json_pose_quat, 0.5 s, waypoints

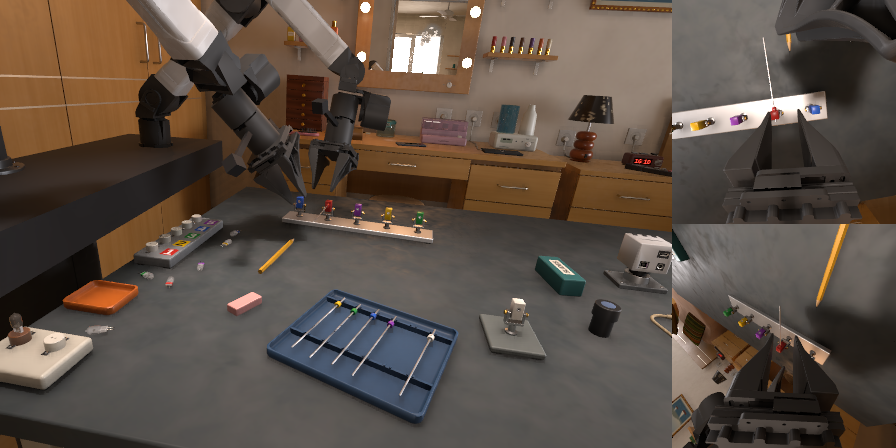R 403 106 826, 61 26 -75, -79 21 -58, 26. L 444 199 824, -11 -38 -92, -98 22 3, 34. Camera 501 -540 1015, -3 94 -34, 100 6 6
{"right": {"position": [0.403, 0.106, 0.826], "rotation": [0.337, -0.619, 0.700, -0.114], "gripper": 0.026}, "left": {"position": [0.444, 0.199, 0.824], "rotation": [0.164, 0.615, -0.762, 0.114], "gripper": 0.034}}

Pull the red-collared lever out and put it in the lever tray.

{"right": {"position": [0.411, 0.115, 0.828], "rotation": [0.355, -0.644, 0.665, -0.132]}, "left": {"position": [0.450, 0.197, 0.820], "rotation": [0.168, 0.631, -0.749, 0.116]}}
